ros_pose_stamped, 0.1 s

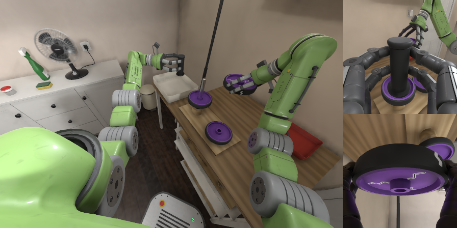R 704 -117 295, 41 36 -84, -67 74 0, 126, tips 19 -75 145, 18 75 145, -18 84 141, -18 -83 141. L 689 220 360, 19 -98 0, -98 -19 0, 25, tips 18 20 146, 18 -21 146, -18 -21 145, -18 20 145. Base. Camera 108 31 636, 61 25 -75, 38 -92 0
right_pose: {position: {x: 0.7041, y: -0.1170, z: 0.2954}, orientation: {x: -0.343, y: 0.895, z: 0.101, w: 0.265}}
right_gripper: {position: 0.1261}
right_thumb: {thumb_x: 0.0188, thumb_y: -0.0751, thumb_z: 0.1450}
right_index: {index_x: 0.0184, index_y: 0.0755, index_z: 0.1448}
right_middle: {middle_x: -0.0184, middle_y: 0.0835, middle_z: 0.1406}
right_ring: {ring_x: -0.0184, ring_y: -0.0830, ring_z: 0.1408}
left_pose: {position: {x: 0.6886, y: 0.2196, z: 0.3600}, orientation: {x: 0.546, y: -0.449, z: 0.546, w: 0.450}}
left_gripper: {position: 0.0249}
left_thumb: {thumb_x: 0.0184, thumb_y: 0.0197, thumb_z: 0.1455}
left_index: {index_x: 0.0184, index_y: -0.0212, index_z: 0.1455}
left_middle: {middle_x: -0.0184, middle_y: -0.0210, middle_z: 0.1454}
left_ring: {ring_x: -0.0184, ring_y: 0.0200, ring_z: 0.1450}
base: {forward: 0.0000, left: 0.0000, turn_left: 0.000}

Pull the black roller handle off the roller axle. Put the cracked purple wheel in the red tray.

right_pose: {position: {x: 0.7044, y: -0.1689, z: 0.2690}, orientation: {x: -0.298, y: 0.911, z: 0.088, w: 0.270}}
right_gripper: {position: 0.1199}
right_thumb: {thumb_x: 0.0184, thumb_y: -0.0403, thumb_z: 0.1503}
right_index: {index_x: 0.0189, index_y: 0.0219, index_z: 0.1493}
right_middle: {middle_x: -0.0179, middle_y: 0.0201, middle_z: 0.1486}
right_ring: {ring_x: -0.0179, ring_y: -0.0206, ring_z: 0.1487}
left_pose: {position: {x: 0.6887, y: 0.2193, z: 0.3601}, orientation: {x: 0.546, y: -0.449, z: 0.546, w: 0.450}}
left_gripper: {position: 0.0099}
left_thumb: {thumb_x: 0.0184, thumb_y: -0.0109, thumb_z: 0.1289}
left_index: {index_x: 0.0184, index_y: 0.0217, index_z: 0.1193}
left_middle: {middle_x: -0.0184, middle_y: 0.0217, middle_z: 0.1192}
left_ring: {ring_x: -0.0184, ring_y: -0.0207, ring_z: 0.1203}
base: {forward: 0.0001, left: -0.0001, turn_left: 0.000}
